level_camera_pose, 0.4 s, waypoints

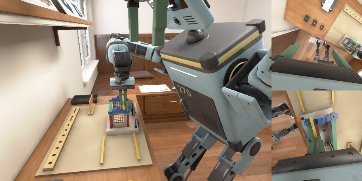R -66 339 782, 0 100 0, -99 0 -12, 7. L 18 18 376, 0 100 0, -37 0 93, 110. Base. Camera 478, -1 34 94, 100 2 0
R483585446500600500401500488007 L504505344500600500463500593110 B500500500

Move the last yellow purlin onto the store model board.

R483575441500600500401500488000
